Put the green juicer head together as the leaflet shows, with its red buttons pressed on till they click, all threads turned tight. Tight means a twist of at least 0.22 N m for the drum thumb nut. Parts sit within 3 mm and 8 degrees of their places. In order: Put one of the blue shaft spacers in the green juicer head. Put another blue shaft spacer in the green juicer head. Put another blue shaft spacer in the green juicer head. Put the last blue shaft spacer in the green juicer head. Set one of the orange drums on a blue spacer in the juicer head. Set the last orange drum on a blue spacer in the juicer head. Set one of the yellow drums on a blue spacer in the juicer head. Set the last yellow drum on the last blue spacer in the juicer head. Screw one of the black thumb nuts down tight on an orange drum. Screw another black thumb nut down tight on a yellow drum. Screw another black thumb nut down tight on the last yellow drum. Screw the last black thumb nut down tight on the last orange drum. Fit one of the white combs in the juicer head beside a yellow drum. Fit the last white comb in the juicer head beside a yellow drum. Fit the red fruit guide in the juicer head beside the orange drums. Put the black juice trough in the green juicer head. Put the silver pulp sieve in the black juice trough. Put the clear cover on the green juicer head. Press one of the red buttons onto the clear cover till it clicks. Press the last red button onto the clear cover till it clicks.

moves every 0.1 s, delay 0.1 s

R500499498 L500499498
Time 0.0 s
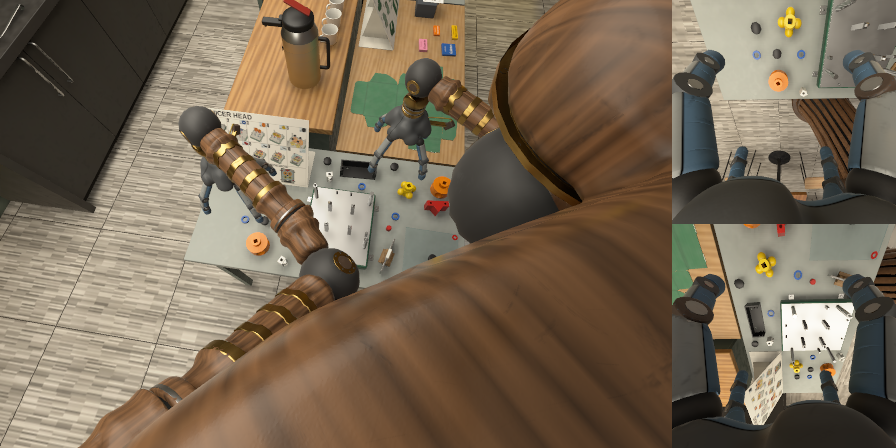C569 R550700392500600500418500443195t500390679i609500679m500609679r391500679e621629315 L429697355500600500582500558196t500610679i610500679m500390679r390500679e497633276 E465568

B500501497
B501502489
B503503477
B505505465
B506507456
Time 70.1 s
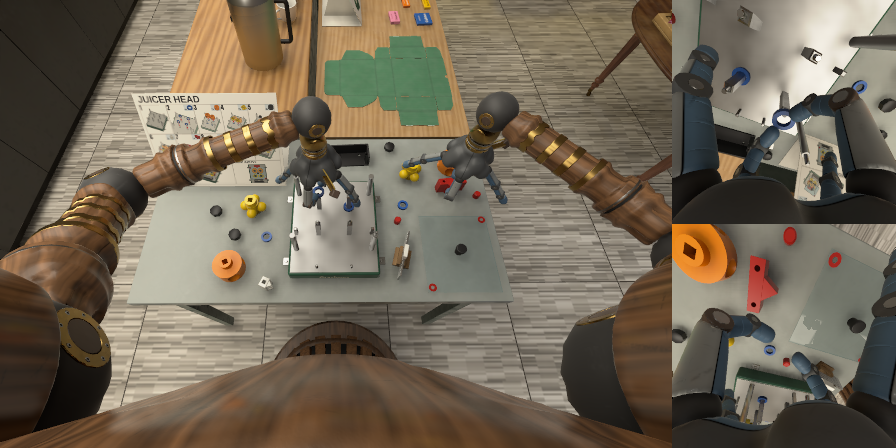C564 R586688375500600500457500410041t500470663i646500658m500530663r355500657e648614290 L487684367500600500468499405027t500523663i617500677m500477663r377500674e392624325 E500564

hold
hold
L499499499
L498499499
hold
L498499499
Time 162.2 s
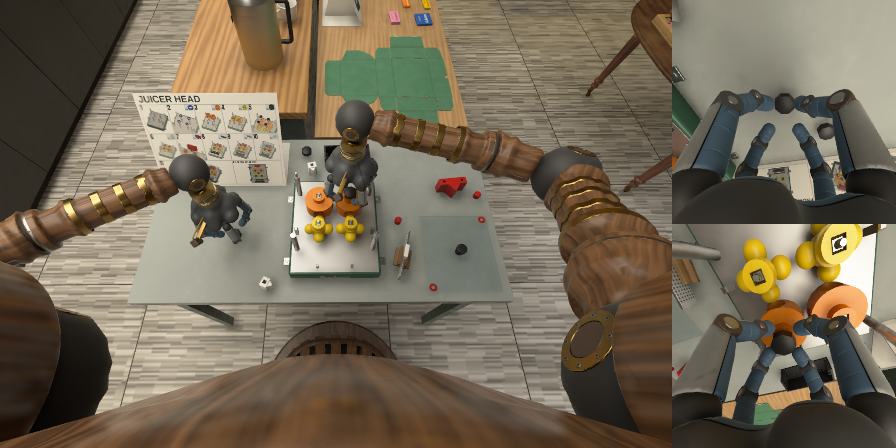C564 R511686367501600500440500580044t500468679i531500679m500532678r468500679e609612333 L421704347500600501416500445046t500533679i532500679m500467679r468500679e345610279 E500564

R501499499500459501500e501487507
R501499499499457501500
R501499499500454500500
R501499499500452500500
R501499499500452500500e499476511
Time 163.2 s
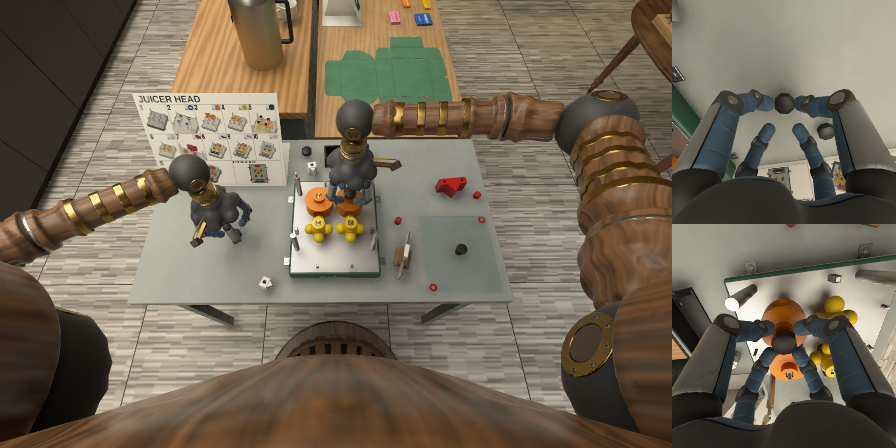C564 R510686367500600500442500418044t500468679i531500679m500532678r468500679e609590343 L421704347500600500416500445046t500533679i532500679m500467679r468500679e345610279 E500564

R501499499500452501500e496481507
R501499499500452501500
R501499499500452500500
R501499499500452500500
R502499500500452500500e494484506
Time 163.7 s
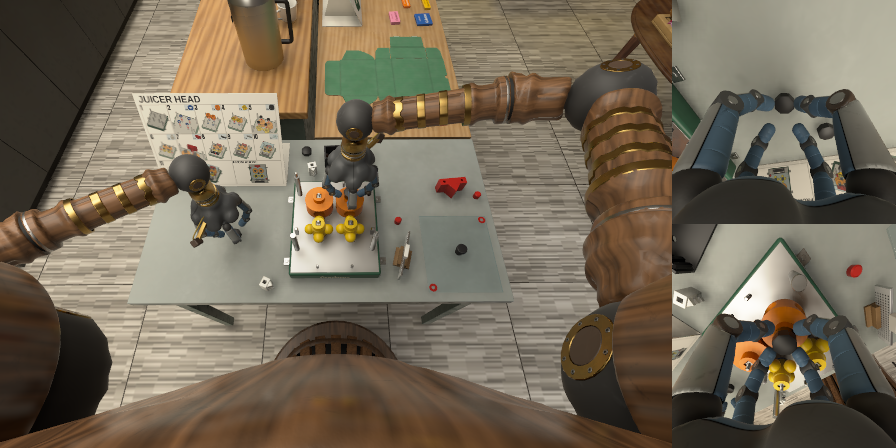C564 R510686367500600500523500403044t500468679i531500679m500532678r468500679e607580346 L421704347500600501416500445046t500533679i532500679m500467679r468500679e345610279 E500564

R501500499500457500500
R501499499500465500500
R501499499500480500500
hold
hold
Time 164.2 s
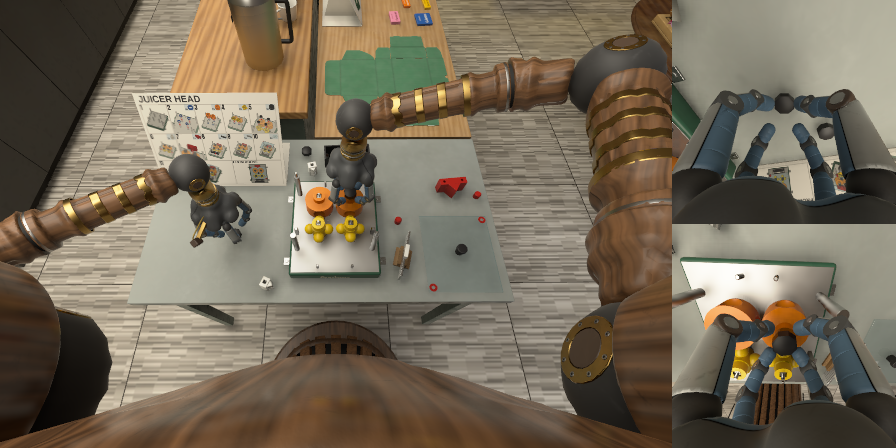C564 R510685367500600500575500434044t500468679i531500679m500532678r468500679e605575348 L421704347500600501416500445046t500533679i532500679m500467679r468500679e345610279 E500564

R501499499500502501500t500502501i497500500m500498501r503500500
R501499499500504500500t500504501i495500500m500496501r506500500
R501500498500506500500t500505500i495500500m500496500
R501500498500508500500t500506500i494500500m500494500r506500500
R502499499500513500500t500506500i494500500m500494500r506500500e499502500
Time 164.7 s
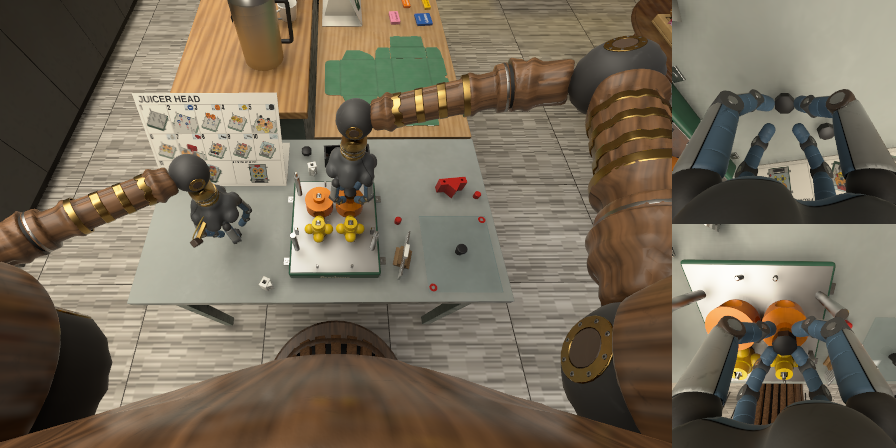C564 R510686367500600500570500428036t500473679i527500679m500529679r473500679e605576347 L421704347500600501416500445046t500533679i532500679m500467679r468500679e345610279 E500564

R501499499500520500500t500506500i499500500m500494500r501500500
R501500499500532500500t500504497i493500496m500493496r508499496
R502500499500542500500t500508494i486500492m499487492r515499492
R502500499500546500500t500512492i480500489m499481489r520499489e504515495
R502499499501548500500m500483491r519500490
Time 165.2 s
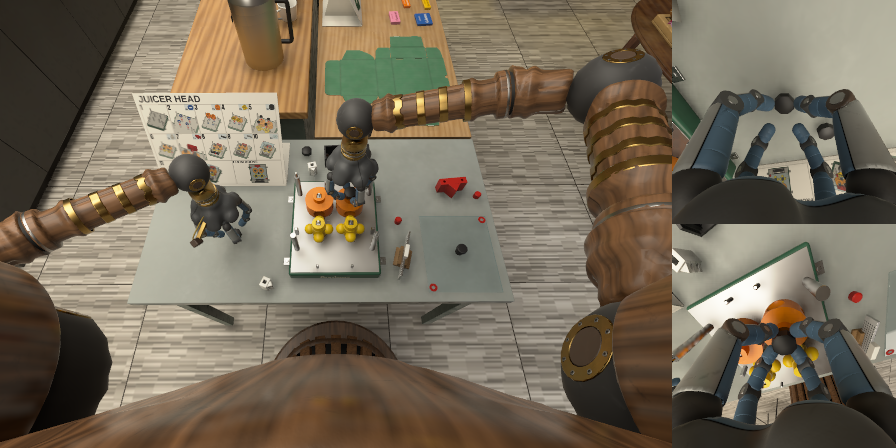C564 R511686367500600499519499402031t500475679i525500679m500526679r475500679e607582345 L421704347500600500416500445046t500533679i532500679m500467679r468500679e345610278 E500564

R502499499501548500500i482501491
R502499499500548500500e503517494
R502498499500548500500
R502498498500549500500
R501499498500549500500e501519493
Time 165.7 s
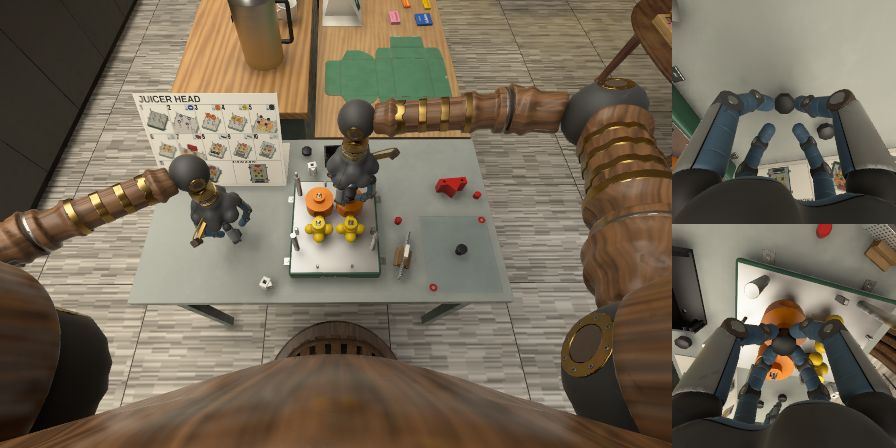C564 R511686367499600500426500433030t500476678i525500679m500526679r475500679e610593341 L421704347500600500416500445046t500533679i532500679m500467679r468500679e345610278 E500564

R501499498500548500500
R501498498500548500500
R501498498500548499500
R501499498500548499500e497520492
R501499498500549500500
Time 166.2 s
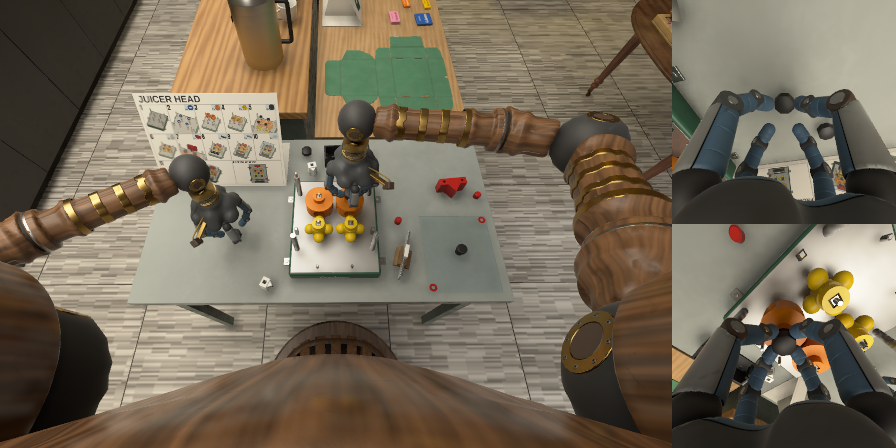C564 R511686367500600500400500510030t500476678i525500679m500526679r475500679e610605336 L421704347500600500416500445046t500533679i532500679m500467679r468500679e345610278 E500564

R501498498500550500500
R501498497500550500500e495524489
R500499498500550500500
R500499498500551500500e492525488
R500498498500551500500
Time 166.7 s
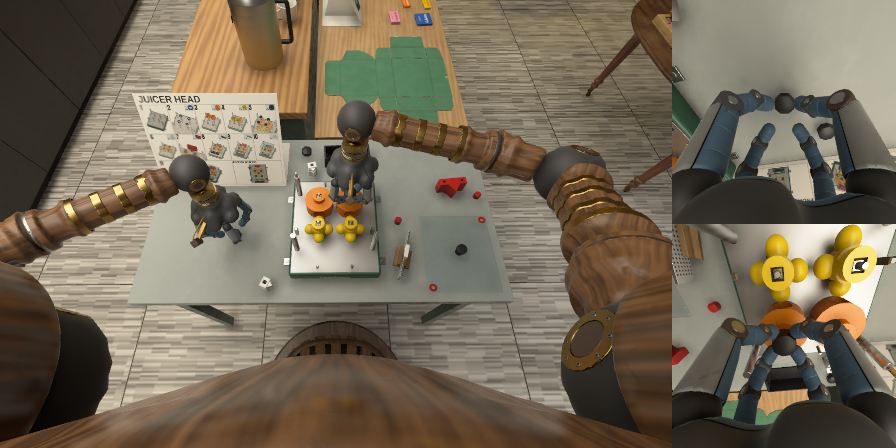C564 R511686367500600500452500587030t500476678i525500679m500526679r475500679e608619329 L421704347500600500416500445046t500533679i532500679m500467679r468500679e345610278 E500564

R500498498500550500500
R500499498500551500500e488526485
R500498499500553500500
R500498499500553500500e484526484
R500499499501553500500
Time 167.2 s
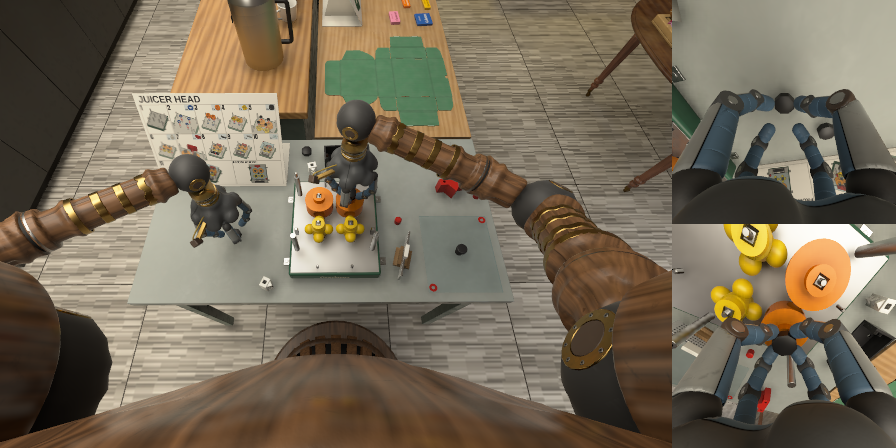C564 R511686367500600499548501588030t500476678i525500679m500526679r475501679e602634319 L421704347500600500416500445046t500533679i532500679m500467679r468500679e345610278 E500564

R500499499501553499500e480525483
R500498499500553500500
R500499499500547500500e489512492
R500499499500537500500t500510495i483499491m501482491r519500490e496502500
R501498499501522500500
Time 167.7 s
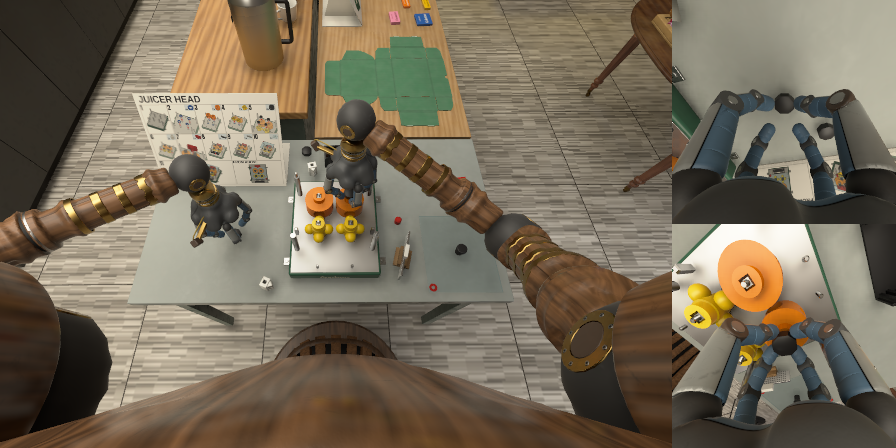C564 R511686367500600499599500512030t500476678i525500679m500526679r475501679e594644312 L421704347500600500416500445046t500533679i532500679m500467679r468500679e345610279 E500564

R501498499501508500500
Rt500508496i486500493m500486493r515500492
R500498499500500500500t500507497i488501494m500488494r513500493
hold
Rt500506497i489500495m500489495r512499494
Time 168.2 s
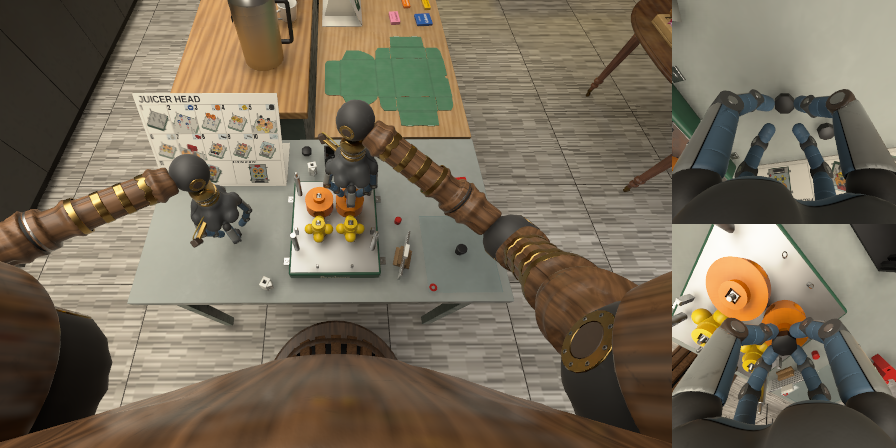C564 R510686367500600500600500498031t500476679i525500679m501526679r475501679e593645311 L421704347500600501416500445046t500533679i532500679m500467679r468500679e345610279 E500564

R501499499500499500500t500503499i495500498m500495498r506500498
R501499499500497500500t500500499i500499500m501500500r500500501
R501499499500491500500t500499500i501500500m500501500r499500500
R501499499500483500500t500498500i502500500m500501500r499500500e511486513
R501499500500476500500t500498500i502500499m500502499r498500499e519474522
